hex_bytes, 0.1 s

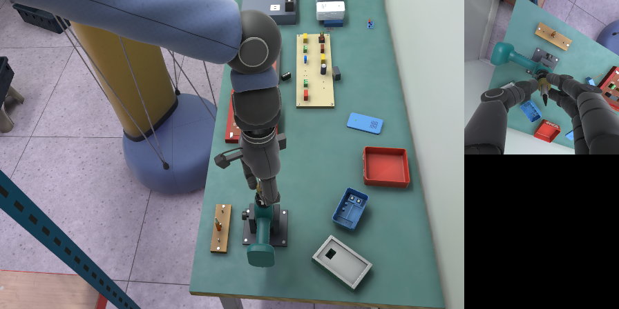R -12 730 447, -1 100 1, -30 -1 95, 12, tips 0 -17 176, 15 17 177, -15 19 178. Base. Camera 1712, -8 80 59, 99 10 0

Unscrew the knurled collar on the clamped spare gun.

7F28027FF8097FC599FFF800800800800800800800800800800800800
